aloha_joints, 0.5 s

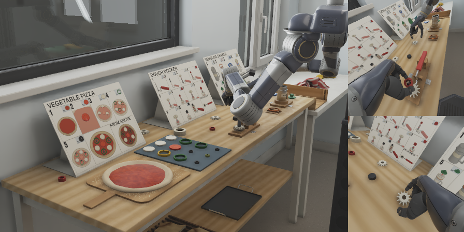R joints 70 53 -81 63 90 -57 -32, 526 -346 58, -11 33 -94, 95 31 0, 35, tips 15 12 124, 15 81 126, 7 43 74, -10 40 66, -21 39 59. L joints 46 43 -86 100 60 -63 7, 417 8 125, -25 -23 -94, -71 70 1, 13, tips 16 -25 124, 15 -64 125, 7 -44 66, -10 -42 59, -21 -41 54. Torso joints 708. Base. Camera -451 1774 713, 55 -78 -31, -82 -57 0
[0.809, 0.753, -1.493, 1.748, 1.039, -1.094, 0.130, 0.14, 0.016, -0.025, 0.124, 0.015, -0.064, 0.125, 0.007, -0.044, 0.066, -0.010, -0.042, 0.059, -0.021, -0.041, 0.054, 1.219, 0.929, -1.415, 1.095, 1.574, -0.988, -0.560, 0.36, 0.015, 0.012, 0.124, 0.015, 0.081, 0.126, 0.007, 0.043, 0.074, -0.010, 0.040, 0.066, -0.021, 0.039, 0.059, 0.708, 0.000, 0.000, 0.000]

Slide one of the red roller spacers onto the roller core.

[0.818, 0.739, -1.504, 1.737, 1.033, -1.083, 0.115, 0.00, 0.016, -0.031, 0.123, 0.016, -0.058, 0.124, 0.007, -0.044, 0.066, -0.010, -0.042, 0.058, -0.022, -0.041, 0.053, 1.219, 0.929, -1.415, 1.095, 1.574, -0.988, -0.560, 0.36, 0.015, 0.013, 0.124, 0.015, 0.081, 0.126, 0.007, 0.043, 0.075, -0.010, 0.041, 0.066, -0.021, 0.039, 0.059, 0.708, 0.000, 0.000, 0.000]
